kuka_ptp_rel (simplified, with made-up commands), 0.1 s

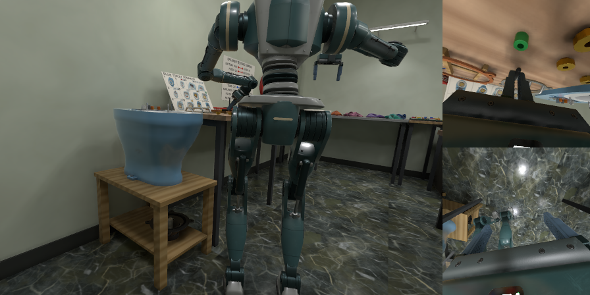R joints 57 66 -39 126 92 -114 55, 347 -297 1023, -1 0 -100, 0 -100 0, 110. L joints 60 27 -80 90 32 -112 -52, 500 222 838, 21 61 -76, -94 33 0, 8. Torso joints 393. Base. Camera -937 139 846, 98 8 -18, 9 -99 5

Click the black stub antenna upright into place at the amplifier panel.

L: PTP_REL {A1 -0.41, A2 1.67, A3 2.40, A4 1.07, A5 2.66, A6 1.65, A7 -1.02}
L: GRIP(0.1)
